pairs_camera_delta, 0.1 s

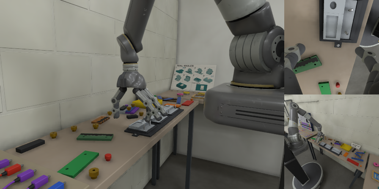R -40 82 762, 2 99 17, 90 5 -43, 117, tips 0 -74 176, 30 124 157, 0 67 178, -30 124 157. Base. Camera 1085, 1 -99 -17

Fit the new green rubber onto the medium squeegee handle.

position x=-27 y=+11 z=-48 rotation rx=-0.4 ry=-2.0 rz=-0.1 grip=-18 thumb thumb_x=+0 thumb_y=+7 thumb_z=+0 index index_x=+0 index_y=+0 index_z=+0 middle middle_x=+0 middle_y=-13 middle_z=+1 ring ring_x=+0 ring_y=+0 ring_z=+0 | base forward=+0 left=+0 turn_left=+0.0
